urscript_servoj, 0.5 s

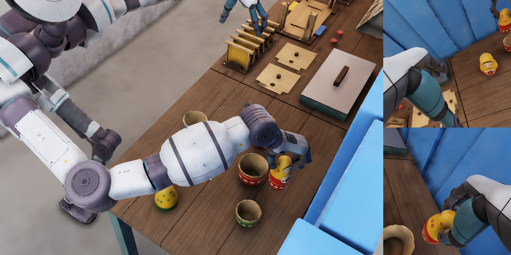R joints 118 20 -70 73 68 -68 17, 945 48 186, 0 2 -100, 83 56 1, 41, tips 21 26 153, 34 87 155, 9 87 155. L joints 83 71 -10 122 75 -101 34, 615 426 341, 0 0 -100, -100 0 0, 119, tips 21 13 152, 30 -130 154, 6 -130 154. Torso joints 291. Camera 1008 -664 1135, -31 57 -77, 88 48 0
servoj([2.0516, 0.3507, -1.2169, 1.2697, 1.1797, -1.1805, 0.2926]) # right
rq_move(167) # right
set_thumb([0.021, 0.026, 0.153]) # right
set_index([0.034, 0.087, 0.155]) # right
set_middle([0.009, 0.087, 0.155]) # right
servoj([1.4496, 1.2434, -0.1711, 2.1317, 1.3071, -1.7551, 0.5960]) # left
rq_move(0) # left
set_thumb([0.021, 0.013, 0.152]) # left
set_index([0.030, -0.130, 0.154]) # left
set_middle([0.006, -0.130, 0.154]) # left
set_torso([0.291])

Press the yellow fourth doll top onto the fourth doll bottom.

servoj([2.0211, 0.5709, -1.1704, 1.4655, 1.2479, -1.2218, 0.2567]) # right
rq_move(200) # right
set_thumb([0.022, 0.035, 0.152]) # right
set_index([0.033, 0.082, 0.154]) # right
set_middle([0.009, 0.082, 0.153]) # right
servoj([1.4528, 1.2428, -0.1734, 2.1314, 1.3061, -1.7580, 0.5954]) # left
